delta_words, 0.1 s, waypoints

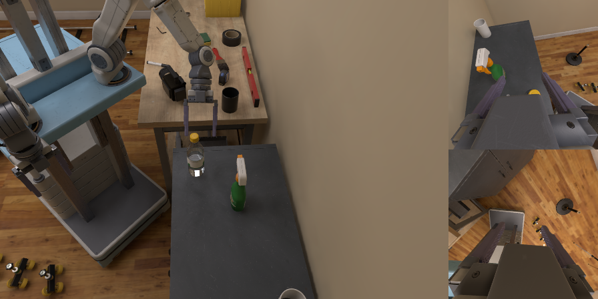R -445 722 446, 0 100 0, -64 0 -77, 80. L -51 749 663, 1 70 -71, -100 0 -1, 80. Camera 1015, 3 78 62, 100 -4 0

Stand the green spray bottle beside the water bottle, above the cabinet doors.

R right 0 L right 6 near 4 tipaway 0
